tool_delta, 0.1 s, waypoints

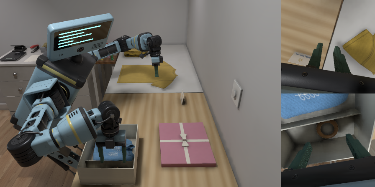R -138 690 683, 0 99 -17, 100 0 -2, 78. L 77 641 1357, 6 99 -10, 4 10 99, 26. Base. Camera 1581, -2 50 87, 100 4 0

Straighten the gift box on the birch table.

R513510457498502488500 L501499500501499500500 B499500500
